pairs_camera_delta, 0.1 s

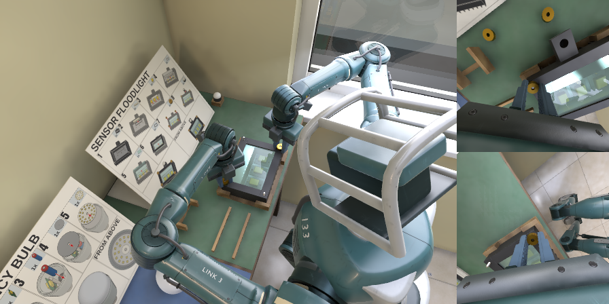R 161 -17 1071, 5 57 82, 74 52 -41, 20. L -10 84 1012, 5 57 82, 89 -40 22, 21. Base. Camera 1721, -5 -57 -82

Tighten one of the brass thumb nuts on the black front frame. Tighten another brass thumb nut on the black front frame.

R: position x=+1 y=+0 z=+0 rotation rx=+0.1 ry=+0.6 rz=+0.8 grip=-6 | L: rotation rx=+0.0 ry=+0.4 rz=+0.6 grip=-6 | base forward=+0 left=+0 turn_left=+0.0
